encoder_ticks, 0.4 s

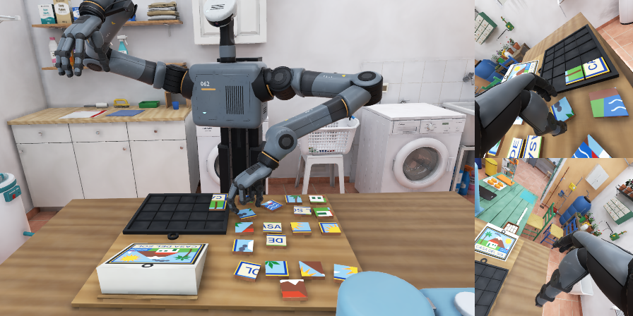R joints 93 79 -52 112 87 -92 55, 562 -200 453, 0 0 -100, 100 0 0, 96, tips 17 -13 122, 29 106 123, 6 107 125, -18 107 121. L joints 34 89 -59 136 63 -33 12, 454 179 50, 1 -1 -100, -62 79 -1, 57, tips 17 -10 124, 27 -83 125, 6 -83 125, -13 -40 66. Torso joints 717. Base. Camera 1251 410 497, -90 -29 -34, -29 96 -3
3104,2949,1456,3319,3041,1006,2672,96,17,-13,122,29,106,123,6,107,125,-18,107,121,2433,3057,1377,3594,2764,1670,2190,57,17,-10,124,27,-83,125,6,-83,125,-13,-40,66,717,0,0,2048

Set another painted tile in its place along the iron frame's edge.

3104,2950,1456,3320,3041,1006,2672,96,17,-13,122,29,106,124,6,107,125,-18,107,121,2419,3016,1358,3565,2729,1665,2188,51,17,-13,124,27,-81,125,6,-81,125,-13,-40,66,717,0,0,2048
